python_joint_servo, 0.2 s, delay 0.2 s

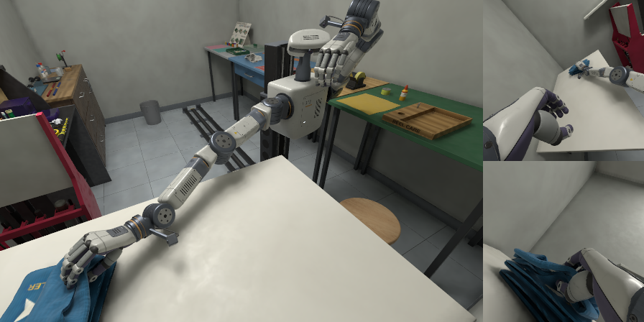R joints 82 79 -113 16 147 22 -27, 341 -1059 868, 23 -86 -46, 12 -45 89, 9, tips 17 40 122, 20 64 126, 4 64 125, -13 60 122, -28 60 109. L joints 148 -14 -100 53 -19 55 165, 370 -306 1143, 5 -25 -97, -13 96 -25, 22, tips 15 -28 124, 21 -66 125, 4 -65 125, -13 -67 121, -28 -68 109. Torso joints 430. Base. Camera 777 -917 1362, -66 48 -58, 61 79 -5
right.servo_j([1.432, 1.379, -1.979, 0.285, 2.570, 0.377, -0.479])
right.gripper.move(0.009)
right.move_thumb(0.017, 0.040, 0.122)
right.move_index(0.020, 0.064, 0.126)
right.move_middle(0.004, 0.064, 0.125)
right.move_ring(-0.013, 0.060, 0.122)
right.move_little(-0.028, 0.060, 0.109)
left.servo_j([2.581, -0.238, -1.753, 0.920, -0.329, 0.959, 2.876])
left.gripper.move(0.022)
left.move_thumb(0.015, -0.028, 0.124)
left.move_index(0.021, -0.066, 0.125)
left.move_middle(0.004, -0.065, 0.125)
left.move_ring(-0.013, -0.067, 0.121)
left.move_little(-0.028, -0.068, 0.109)
torso.move(0.430)
base.move(0.000, 0.000, 0.000)

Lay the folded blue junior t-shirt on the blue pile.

right.servo_j([1.467, 1.390, -1.970, 0.309, 2.571, 0.377, -0.521])
right.gripper.move(0.004)
right.move_thumb(0.015, 0.036, 0.123)
right.move_index(0.021, 0.061, 0.124)
right.move_middle(0.004, 0.063, 0.124)
right.move_ring(-0.012, 0.064, 0.122)
right.move_little(-0.028, 0.066, 0.109)
left.gripper.move(0.023)
left.move_thumb(0.015, -0.027, 0.124)
left.move_index(0.021, -0.066, 0.126)
left.move_middle(0.004, -0.066, 0.125)
left.move_little(-0.028, -0.067, 0.109)
base.move(0.000, 0.000, 0.001)
